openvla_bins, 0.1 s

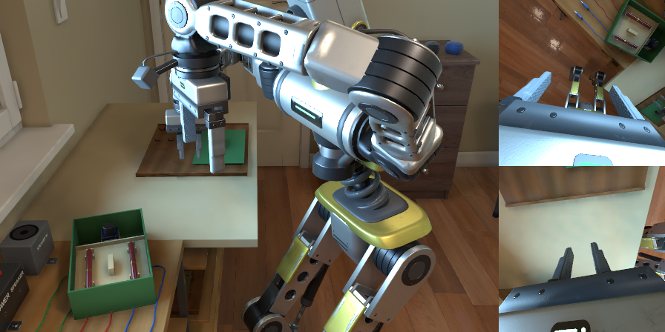R -159 -34 1325, 1 89 46, 99 -6 10, 34. L -73 -27 770, 2 89 46, -43 -41 80, 110. Base. Camera 698, -2 -89 -46

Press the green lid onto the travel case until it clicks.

133 119 145 128 130 129 78 128 128 128 128 128 128 255 128 128 128
